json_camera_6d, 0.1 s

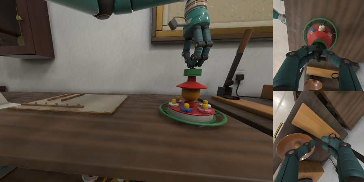R 520 -65 287, -13 84 53, -53 -51 68, 15, tips 0 -17 145, 12 16 147, -12 16 147. L 189 -96 303, 4 99 12, -2 -12 99, 15, tips 0 18 145, 12 -15 146, -12 -14 146. Base. Head 31 10. Camera 144, 0 -99 -17
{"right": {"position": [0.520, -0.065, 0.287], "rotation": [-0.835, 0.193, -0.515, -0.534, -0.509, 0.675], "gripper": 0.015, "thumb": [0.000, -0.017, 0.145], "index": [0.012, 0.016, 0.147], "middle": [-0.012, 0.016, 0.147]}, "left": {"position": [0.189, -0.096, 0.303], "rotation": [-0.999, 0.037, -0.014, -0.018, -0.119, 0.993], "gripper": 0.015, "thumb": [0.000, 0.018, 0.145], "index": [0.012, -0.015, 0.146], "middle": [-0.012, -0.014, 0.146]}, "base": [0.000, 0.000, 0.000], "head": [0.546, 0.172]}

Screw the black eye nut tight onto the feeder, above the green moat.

{"right": {"position": [0.520, -0.065, 0.288], "rotation": [-0.835, 0.193, -0.515, -0.534, -0.509, 0.675], "gripper": 0.015, "thumb": [0.000, -0.017, 0.145], "index": [0.012, 0.016, 0.147], "middle": [-0.012, 0.016, 0.147]}, "left": {"position": [0.190, -0.093, 0.303], "rotation": [-0.882, -0.047, 0.469, 0.471, -0.099, 0.877], "gripper": 0.000, "thumb": [0.000, 0.007, 0.141], "index": [0.012, -0.006, 0.144], "middle": [-0.012, -0.007, 0.144]}, "base": [0.000, 0.000, 0.000], "head": [0.544, 0.172]}
